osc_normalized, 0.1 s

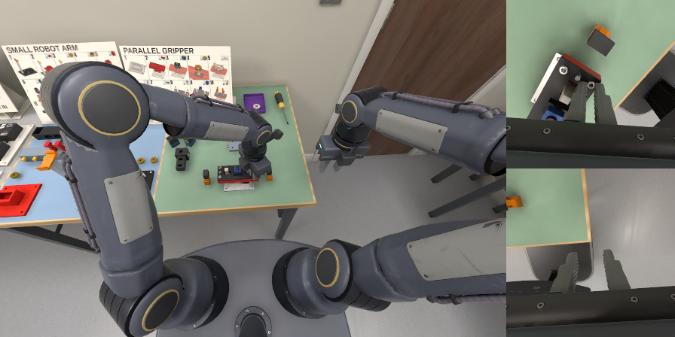R 337 -249 172, 0 0 -100, 0 -100 0, 32. L 384 -34 78, 0 -1 -100, -88 -47 0, 9. Base. Head -4 58. Camera 41 -6 670, 53 -4 -85, -7 -100 0

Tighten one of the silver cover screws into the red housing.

[0.000, 0.000, 0.000, 0.000, 0.000, 0.000, 0.42, 0.000, 0.000, 0.000, 0.000, 0.000, 0.000, 0.56, 0.000, 0.000, 0.000, 0.000, 0.000]
